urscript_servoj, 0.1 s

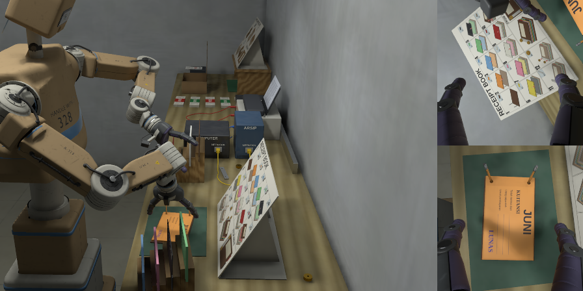R joints 52 12 -58 78 -75 -28 141, 397 -15 75, 6 46 -89, 99 -13 1, 126, tips 0 -74 146, 0 74 147. L joints 78 39 -105 129 -8 -60 80, 444 75 234, 74 -45 -49, -26 48 -84, 126, tips 0 75 146, 0 -74 146. Torso joints 551. Base. Camera 510 -1379 859, 2 93 -37, 100 -1 2
servoj([0.9050, 0.2007, -1.0086, 1.3652, -1.3027, -0.4843, 2.4601]) # right
rq_move(0) # right
set_thumb([0.000, -0.074, 0.146]) # right
set_index([0.000, 0.074, 0.147]) # right
servoj([1.3578, 0.6728, -1.8348, 2.2454, -0.1467, -1.0511, 1.3936]) # left
rq_move(0) # left
set_thumb([0.000, 0.075, 0.146]) # left
set_index([0.000, -0.074, 0.146]) # left
set_torso([0.551])
set_base([0.000, 0.000, 0.0000])

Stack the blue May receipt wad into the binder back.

servoj([0.9214, 0.2454, -1.0288, 1.4340, -1.3061, -0.4579, 2.5153]) # right
rq_move(14) # right
set_thumb([0.000, -0.062, 0.146]) # right
set_index([0.000, 0.062, 0.147]) # right
servoj([1.3610, 0.6716, -1.8325, 2.2470, -0.1571, -1.0526, 1.4032]) # left
set_thumb([0.000, 0.075, 0.145]) # left
